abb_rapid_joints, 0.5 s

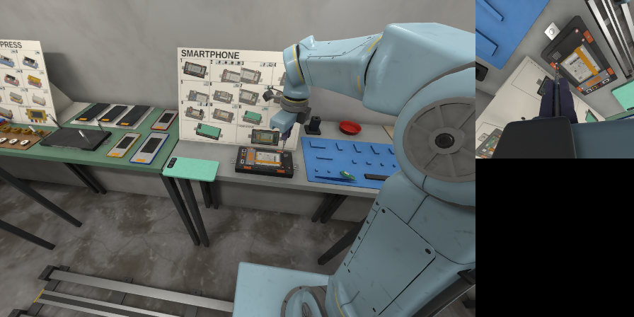R joints -12 7 5 99 -27 88 113, 452 111 101, -1 -1 -100, -85 53 0, 7. Torso joints 258. Base. Head 8 46. Camera 20 196 427, 69 10 -72, 14 -99 0
MoveAbsJ [-11.6,7.1,5.0,99.5,-27.1,88.2,112.9], vmax, fine, tool0;
g_MoveTo 7.0;
Set_torso [258.5];
Set_base [0.0,0.0,0.0];
Set_head [8.1,46.0];

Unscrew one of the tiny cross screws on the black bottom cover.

MoveAbsJ [-11.1,7.3,5.8,100.4,-26.8,86.6,103.2], vmax, fine, tool0;
g_MoveTo 0.0;
Set_base [0.0,-0.1,0.0];
